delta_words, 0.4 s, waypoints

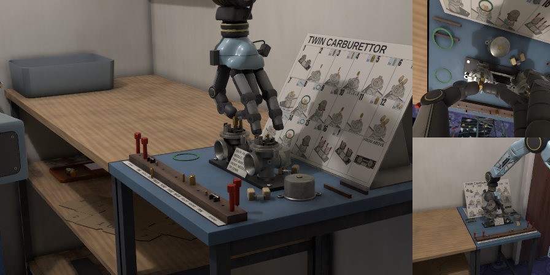R 57 319 1464, 0 100 0, 62 0 -78, 5, tips 0 -16 158, 30 98 175, 0 12 161, -30 97 175. Base. Camera 1232, -1 24 97, 100 3 0

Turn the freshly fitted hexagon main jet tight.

R left 2 up 3 near 1 ccw 13 open 2t500499500i500501500m500501500r500502499 B500500500
